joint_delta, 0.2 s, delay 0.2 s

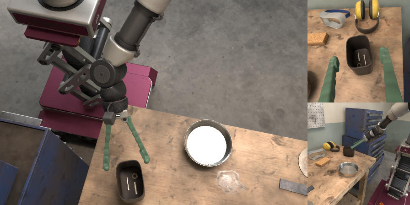R joints 8 63 -54 126 162 42 66, 377 -492 117, 30 -71 -64, -92 -38 -1, 96. Torso joints 321. Camera 484 -634 932, -8 38 -92, 98 21 0

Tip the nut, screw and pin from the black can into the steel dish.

R494622467431489522613500
